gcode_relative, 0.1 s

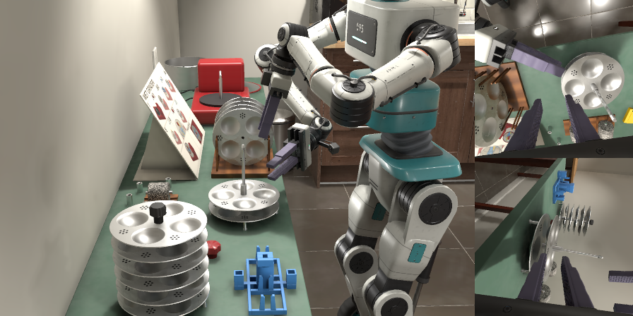R 411 95 881, 72 67 -17, 12 12 99, 27. L 434 79 995, 27 -10 -96, 20 98 -4, 42. Base. Camera 752 1470 1495, -16 -91 -38, -98 18 -2

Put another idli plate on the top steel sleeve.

T2 G91 G1 X-2.8 Y-25.1 Z8.6 A-0.8 B-1.4 C-0.4 S24.3
